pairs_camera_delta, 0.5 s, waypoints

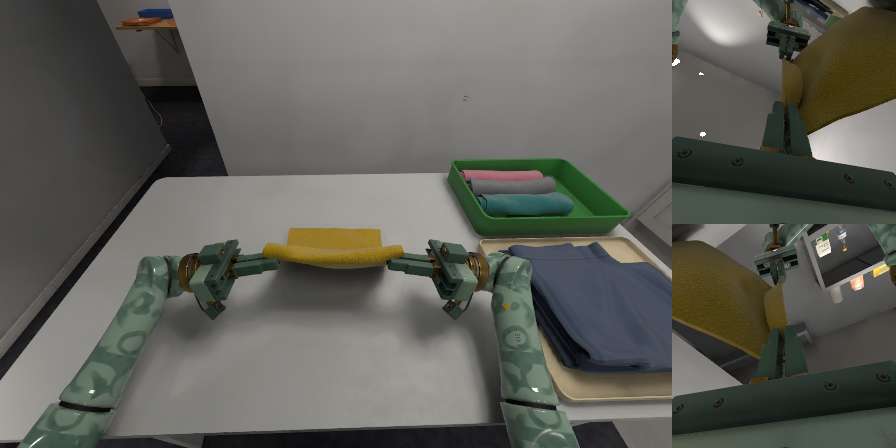R 103 66 462, -99 -14 -9, 1 50 -86, 5. L -113 66 464, 99 -15 -8, -1 -52 85, 4. Base. Head 0 45. Camera 523, 0 -71 -71

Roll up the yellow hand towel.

R: position x=+0 y=+1 z=+1 rotation rx=+19.8 ry=+0.0 rz=+0.1 grip=+2 | L: position x=+0 y=+0 z=+1 rotation rx=+19.7 ry=-0.2 rz=+0.2 grip=-4 | base forward=+0 left=+0 turn_left=+0.0 | head pan=-0.1 tilt=-0.1
